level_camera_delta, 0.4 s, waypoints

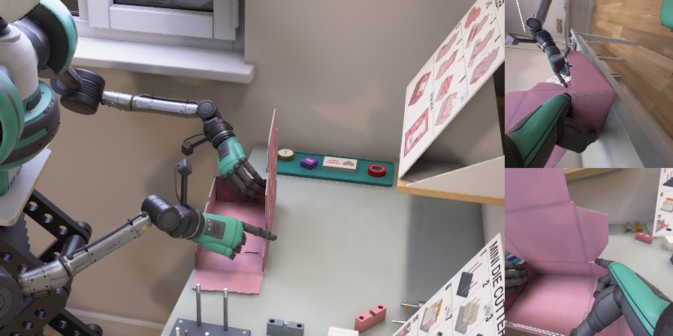R -27 858 1258, 13 72 68, 98 2 -22, 96, tips 23 -39 106, 25 134 107, 6 34 83, -9 31 78, -19 32 73. L 17 876 1468, 69 70 -15, 16 5 99, 10, tips 14 -34 124, 21 -60 125, 4 -58 126, -12 -59 121, -27 -60 109. Base. Camera 1704, 1 48 88, 100 -2 0

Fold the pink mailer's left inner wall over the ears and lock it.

R500504500500501500500t500501500i501501499m500500500r500500500l502500501 L501500500500500506490t501497499i500501500m500502499r500499500l500500500 B500500500
